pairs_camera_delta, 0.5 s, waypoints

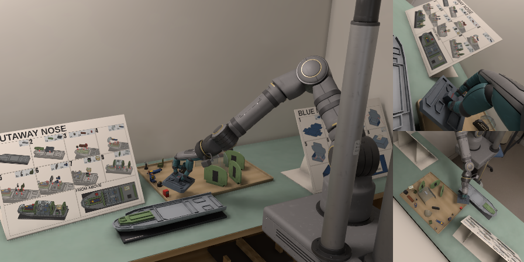R -53 146 1391, -22 87 44, -86 -38 33, 1, tips 13 29 104, 14 49 105, 6 37 54. Base. Camera 710, 2 -94 -34

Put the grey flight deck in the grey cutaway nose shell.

position x=-14 y=+39 z=-92 rotation rx=-10.4 ry=+30.7 rz=+5.2 grip=-1 thumb thumb_x=+1 thumb_y=+10 thumb_z=-4 index index_x=+1 index_y=-10 index_z=-4 middle middle_x=+0 middle_y=+1 middle_z=-1 | base forward=+0 left=+0 turn_left=+0.0
